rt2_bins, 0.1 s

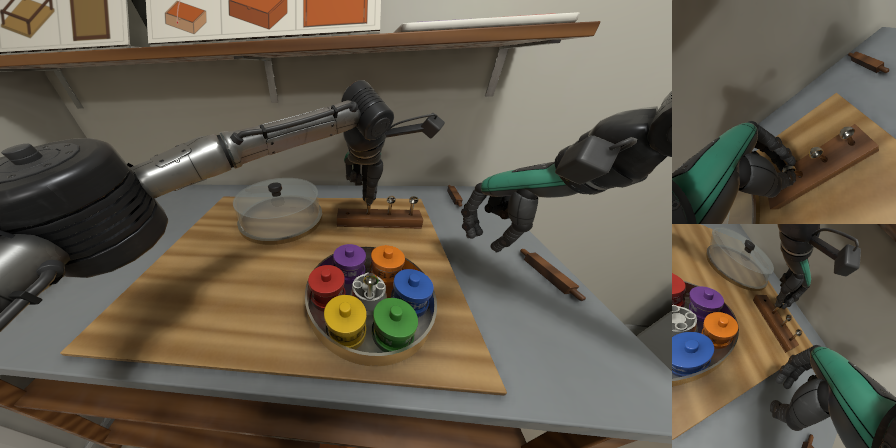R 555 -196 95, 1 0 -100, 87 50 1, 23, tips 15 27 124, 23 66 125, 6 66 125, -10 40 66, -22 39 60. L 712 -13 80, 0 -1 -100, -100 -1 0, 4, tips 15 -36 125, 24 -55 126, 6 -55 127, -10 -40 66, -21 -39 59. Base. Camera 249 10 329, 81 10 -58, 10 -99 -4

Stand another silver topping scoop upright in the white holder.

0 128 128 128 128 128 128 193 128 128 128 128 128 128 128 128 128 128 128 128 128 128 128 128 128 128 128 128 128 255 128 124 127 127 129 127 128 129 127 128 128 126 128 128 126 128 128 128
